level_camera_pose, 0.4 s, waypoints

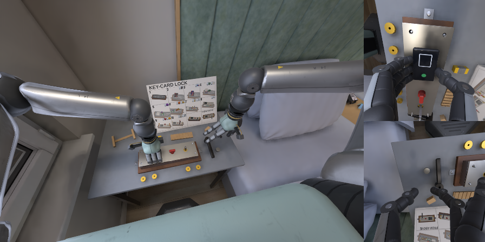R 217 517 336, 1 100 0, -98 1 -19, 25, tips 0 -22 145, 23 103 129, 0 21 147, -23 99 133. L -135 582 266, 0 100 0, -21 0 98, 44, tips 0 31 144, 23 -30 146, 0 -31 146, -23 -31 146. Base. Camera 658, 0 77 64, 100 0 0
R554629334501600500402501481025t500500500i500500500m500500500r500500500 L466645317500600500479500598044t500500500i500500500m500500500r500500500 B500500500

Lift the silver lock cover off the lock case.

Rr500504496 L466637316500600500479500598029t500466486i500518496m500518496r500519495
